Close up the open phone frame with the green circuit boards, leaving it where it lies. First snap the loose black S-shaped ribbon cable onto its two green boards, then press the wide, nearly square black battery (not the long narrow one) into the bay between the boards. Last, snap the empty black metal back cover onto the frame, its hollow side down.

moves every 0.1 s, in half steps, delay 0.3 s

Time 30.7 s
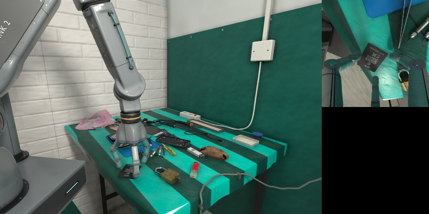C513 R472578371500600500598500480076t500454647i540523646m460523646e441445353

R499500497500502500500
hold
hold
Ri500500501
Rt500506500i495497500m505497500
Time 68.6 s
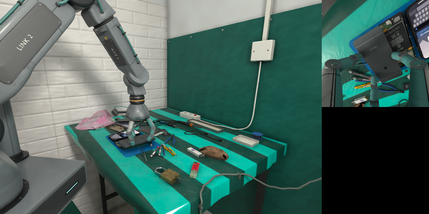C513 R471573414500600500544500590073t500457646i544526646m463517646e437451374

R468516540
R479518525
R489518512502500501500
R495512504
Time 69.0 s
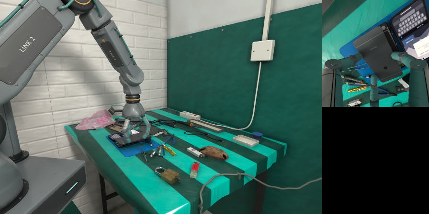C513 R466573422500600500544500590073t500457646i544526646m463517646e434453378

hold
hold
R501500498
hold
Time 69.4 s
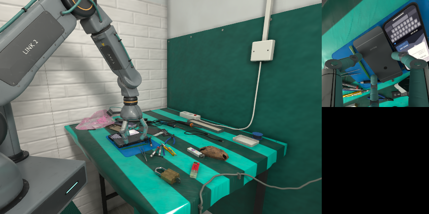C513 R463577425500600500544500590073t500457646i544526646m463517646e434455381

hold
Rt500493500i506503500m495503500
Rt500492500
Rt500491501m494503501
Rt500496500i504503500m496504501
Rt500501500i504502500m499503500
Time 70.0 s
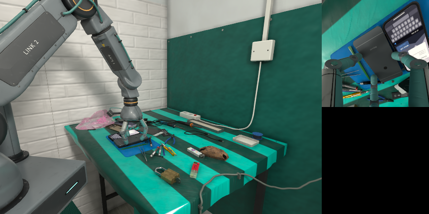C513 R463577425500600500544500590074t500456646i544525646m463517646e434455381

Ri504502500m501502500
Rm501500500
Rt500501500i502501500
Rt500501500i499499500m501500500
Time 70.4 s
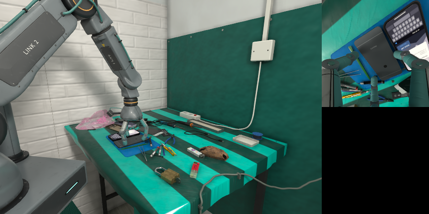C513 R463577425500600500544500590087t500449647i549528647m458521647e434455381

Ri498499500m501501500
hold
Ri498499500
Rm500501500
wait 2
R498492503t500505500i496497500m504498500
R494486510
